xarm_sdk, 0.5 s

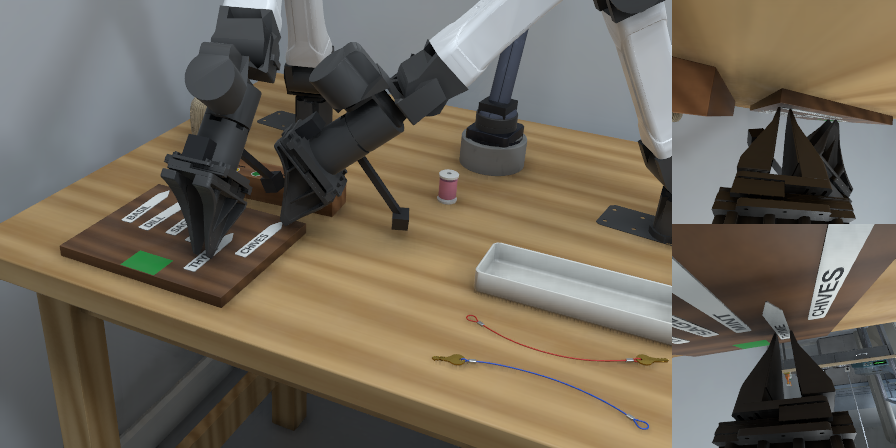R 494 -147 28, 64 10 -76, -16 99 0, 16. L 369 -113 28, 33 -71 -62, 92 40 3, 10. Camera 1145 485 556, -73 -49 -48, -57 82 2
right.set_servo_cartesian([494.0, -147.4, 28.4, 180.0, 40.2, -170.9])
right.set_gripper_position(178)
left.set_servo_cartesian([368.6, -113.5, 27.8, 177.5, 51.4, 111.8])
left.set_gripper_position(118)

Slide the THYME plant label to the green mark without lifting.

right.set_servo_cartesian([519.6, -145.6, 28.4, 179.9, 40.4, -170.8])
right.set_gripper_position(62)
left.set_servo_cartesian([368.5, -113.4, 27.7, 177.5, 51.3, 111.8])
left.set_gripper_position(120)
